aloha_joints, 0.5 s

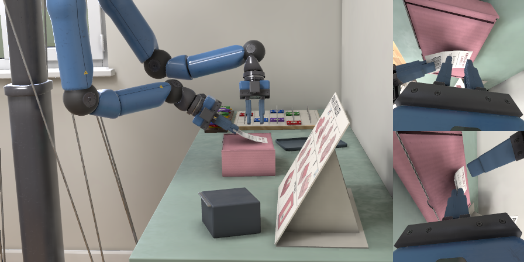R joints -44 -3 96 -45 -55 148, 508 17 121, 84 0 -55, 55 0 84, 0. L joints -8 24 79 22 -99 -77, 575 60 138, 0 -38 -93, 100 0 0, 29. Torso joints 762. Base. Camera 531 -1939 517, -7 98 -20, 100 6 -4
[-0.145, 0.423, 1.372, 0.387, -1.724, -1.349, 0.31, -0.769, -0.057, 1.684, -0.791, -0.964, 2.575, 0.00, 0.762, 0.000, 0.000, 0.000]

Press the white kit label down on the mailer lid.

[-0.235, 0.453, 1.184, 0.376, -1.540, -1.325, 0.31, -0.778, -0.064, 1.625, -0.829, -0.927, 2.642, 0.13, 0.762, 0.000, 0.000, 0.000]
